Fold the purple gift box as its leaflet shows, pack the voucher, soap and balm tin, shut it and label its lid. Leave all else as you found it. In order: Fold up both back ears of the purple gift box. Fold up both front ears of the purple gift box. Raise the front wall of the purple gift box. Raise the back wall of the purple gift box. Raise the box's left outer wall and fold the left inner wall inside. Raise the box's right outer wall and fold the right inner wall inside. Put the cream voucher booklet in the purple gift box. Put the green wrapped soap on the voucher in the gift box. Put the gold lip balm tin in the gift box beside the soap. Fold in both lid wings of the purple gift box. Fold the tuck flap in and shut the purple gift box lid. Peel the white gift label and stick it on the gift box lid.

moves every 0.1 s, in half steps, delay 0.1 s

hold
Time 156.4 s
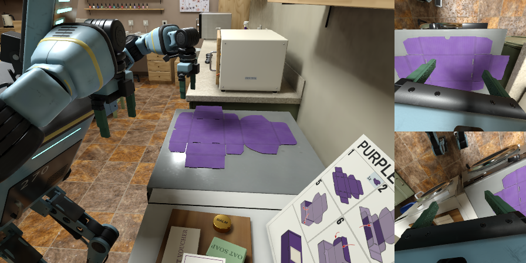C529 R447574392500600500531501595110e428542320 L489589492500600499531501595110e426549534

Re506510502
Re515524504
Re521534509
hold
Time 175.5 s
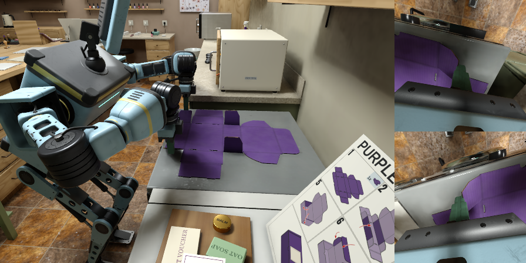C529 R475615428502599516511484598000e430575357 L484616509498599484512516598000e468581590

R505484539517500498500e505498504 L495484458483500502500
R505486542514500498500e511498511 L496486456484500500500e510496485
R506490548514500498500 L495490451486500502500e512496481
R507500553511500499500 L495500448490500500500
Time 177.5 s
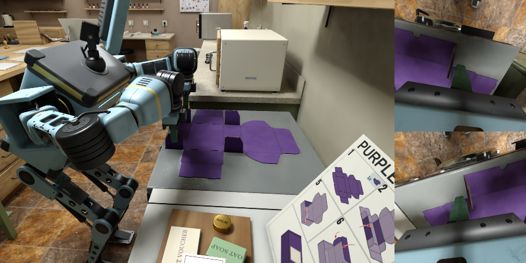C529 R478611436501599510511490599000e437570364 L485612501499599490512510599000e473576581

hold
hold
R522502497497500500540 L491492498500498487530
R545502497494500501540 L480482497501498473500
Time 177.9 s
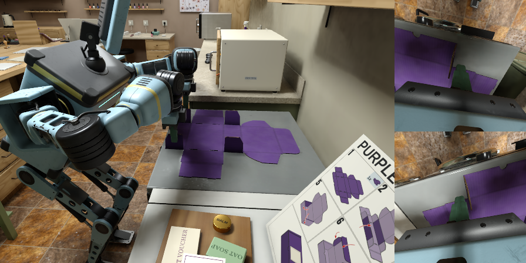C529 R479611435501600509511490599004e438570365 L484611500503599490512510599000e473575581

R552502498493500502540 L477478497501498466500
R552502498493500502540 L477478497501496466500
R553502503493500499540 L478480496500496467500
R553504511493500499540 L478484493500498467500
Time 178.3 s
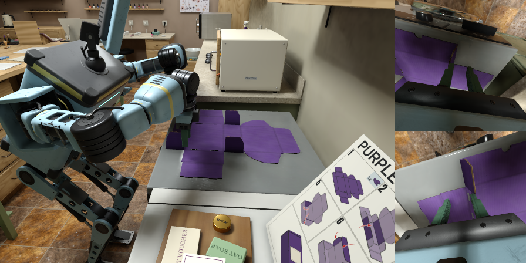C529 R491612435500600504511496599062e443569373 L479606500528595491512506599030e472570580

R551504512494500501530 L479492488500498467500
R550506511496500499500 L482500484500498467500e509474469
R542516508496500499500 L494512482499498469500e507472472
R536526506496500499500 L507522485499500469500e506480477
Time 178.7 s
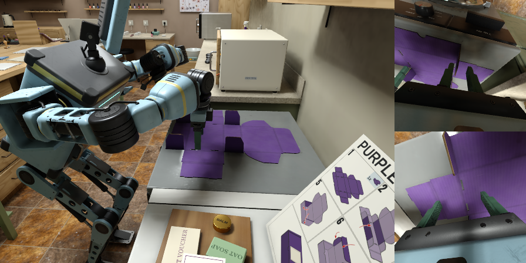C529 R501614438500600501511500599092e449569381 L476606497551586491512504599030e474565575

R533530503496500499500 L523534490498500473500e505498487
R530528503496500499500 L533536493498500480500
R519516502 L522524497499500489500
R507506501 L507510501
